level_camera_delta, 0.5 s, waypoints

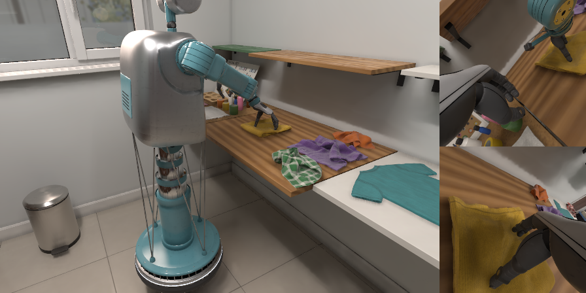R 238 526 1418, 1 100 0, 94 0 -34, 96, tips 14 -10 124, 21 102 125, 4 103 125. L 30 395 1600, 17 98 3, -97 17 -17, 23, tips 15 -28 124, 21 -67 126, 4 -66 125. Base. Camera 1328, -1 41 91, 100 2 0

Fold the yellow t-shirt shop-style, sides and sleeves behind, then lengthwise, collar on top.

R496503497500492501499t501502501i500500500m501499500 L500500500500500500499t500500500i500500500m500500500 B500500500
